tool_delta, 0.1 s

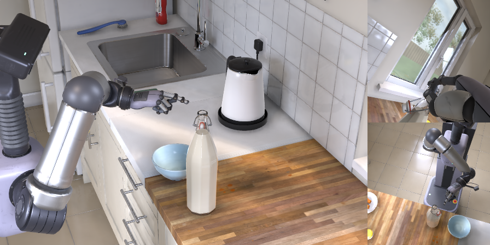R -38 833 1457, 68 72 15, 72 -60 -36, 0, tips 28 66 79, 24 93 102, 5 34 54, -8 32 49. Camera 1133, 0 51 86, 100 1 0

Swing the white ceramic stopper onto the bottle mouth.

R481464554513504480500t500501500i500500500m500500500r500500500
